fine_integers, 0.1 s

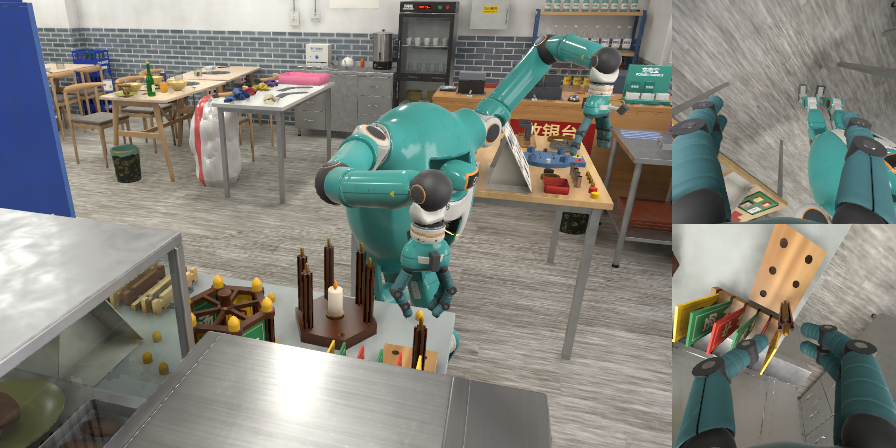R 534 -490 223, -1 0 -100, 35 94 0, 35, tips 0 -26 145, 12 26 146, -12 26 146. L 340 328 370, 0 0 -100, 0 -100 0, 126, tips 0 75 145, 12 -74 147, -12 -74 147. Base. Camera 1143 -1106 756, -76 52 -39, 57 82 0
53384,-48985,22260,-5557,-30848,41,3514,0,-2632,14493,1151,2612,14631,-1152,2571,14628,34015,32793,36978,-31396,-3,30,12610,0,7514,14544,1151,-7406,14654,-1152,-7406,14654,0,0,0

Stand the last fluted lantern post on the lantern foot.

53375,-49098,21260,-5556,-30864,37,3507,0,-2640,14490,1151,2586,14627,-1151,2637,14626,34031,32809,36997,-31398,-3,33,12610,0,7514,14545,1152,-7406,14654,-1151,-7406,14654,0,-3,0
